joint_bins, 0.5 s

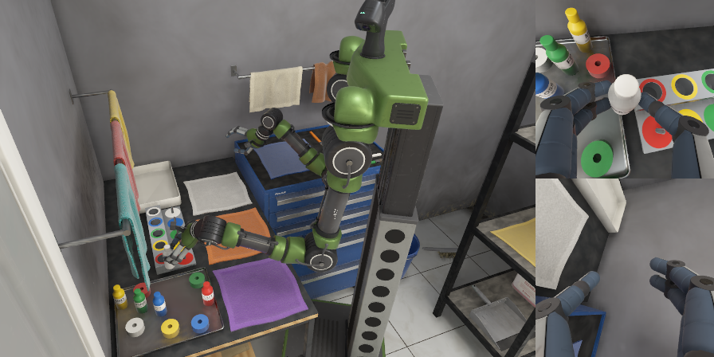R joints 16 -6 134 2 -100 -3, 538 -338 231, 91 -19 -37, 37 -8 93, 60, tips 0 -39 146, 12 38 147, -12 38 147. L joints 8 0 109 38 -65 79, 622 247 118, 68 20 -71, 28 -96 0, 29, tips 0 23 144, 12 -23 146, -12 -23 146. Torso joints 713. Base. Camera 134 1126 1104, 14 -81 -58, -99 -17 0

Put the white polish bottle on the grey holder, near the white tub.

128 128 128 128 128 128 121 128 128 128 128 128 128 128 128 128 95 157 93 119 142 138 29 128 128 128 128 128 128 128 128 128 128 128 128 128
